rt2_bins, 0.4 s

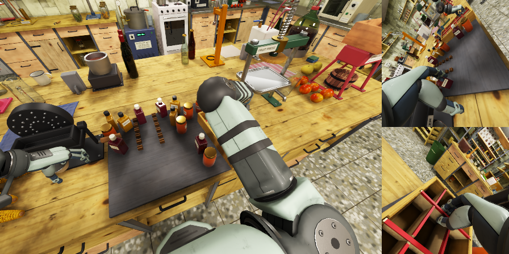R 378 -378 72, 2 -6 -100, -100 -6 -1, 3, tips 12 31 105, 20 46 105, 6 47 105, -8 37 47. L 425 249 207, 1 0 -100, -54 84 0, 70, tips 12 2 105, 20 -80 105, 6 -81 105, -8 -34 55. Base. Head -21 50. Camera 126 -27 628, 60 -23 -77, -36 -93 0

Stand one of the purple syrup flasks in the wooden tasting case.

0 128 128 128 128 128 128 219 128 125 128 128 131 128 128 131 128 128 127 131 128 128 128 128 128 128 33 128 128 128 128 128 128 128 128 128 128 128 128 128 128 128 128 128
